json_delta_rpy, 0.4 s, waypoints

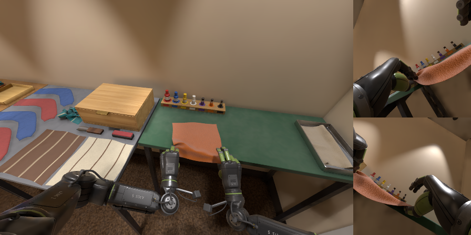R 477 -108 28, 93 20 -30, 29 7 95, 47, tips 15 16 124, 24 77 125, 6 78 125, -10 40 66, -22 39 60. L 480 90 10, 87 13 -48, -47 -7 -88, 0, tips 16 -38 126, 24 -51 126, 7 -50 127, -10 -43 56, -22 -42 50. Base. Head 10 42. Camera 104 14 566, 73 13 -67, 18 -98 0

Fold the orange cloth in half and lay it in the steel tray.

{"right": {"position": {"x": -2.0, "y": -0.4, "z": -4.0}, "rotation": {"roll": -0.2, "pitch": 0.4, "yaw": 0.0}, "grip": 0.35, "thumb": {"thumb_x": 0.0, "thumb_y": 6.3, "thumb_z": 0.0}, "index": {"index_x": 0.0, "index_y": -7.2, "index_z": 0.0}, "middle": {"middle_x": 0.0, "middle_y": -8.5, "middle_z": 0.0}, "little": {"little_x": 0.2, "little_y": 0.0, "little_z": 0.1}}, "left": {"position": {"x": 0.1, "y": 0.5, "z": 0.0}, "rotation": {"roll": -0.2, "pitch": 0.3, "yaw": 0.0}, "thumb": {"thumb_x": 0.1, "thumb_y": -16.0, "thumb_z": -5.5}, "index": {"index_x": -2.3, "index_y": 7.1, "index_z": -2.8}, "middle": {"middle_x": -1.5, "middle_y": 8.4, "middle_z": -4.4}, "ring": {"ring_x": -0.1, "ring_y": -0.2, "ring_z": -0.2}, "little": {"little_x": 0.4, "little_y": 0.0, "little_z": -0.1}}, "base": {"forward": -0.6, "left": -0.3, "turn_left": 0.0}, "head": {"pan": 0.1, "tilt": 0.0}}
